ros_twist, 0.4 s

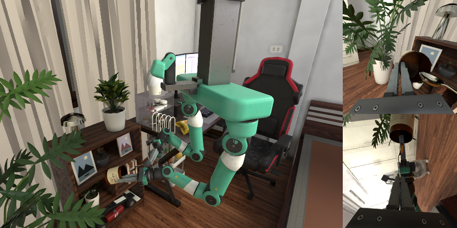R 266 -113 757, 59 78 -20, -34 1 -94, 2. L 429 -94 701, 93 -32 -16, -27 -93 25, 5. Base. Camera 456 708 1368, -32 -87 -37, -94 35 1

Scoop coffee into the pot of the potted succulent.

right_twist: {linear: {x: 0.044, y: -0.003, z: -0.014}, angular: {x: 0.01, y: 0.28, z: -0.04}}
right_gripper: {position: 0.000}
left_twist: {linear: {x: 0.000, y: 0.002, z: -0.005}, angular: {x: -0.06, y: -0.16, z: 0.02}}
left_gripper: {position: 0.003}
cmd_vel: {linear: {x: 0.000, y: 0.000}, angular: {z: 0.000}}
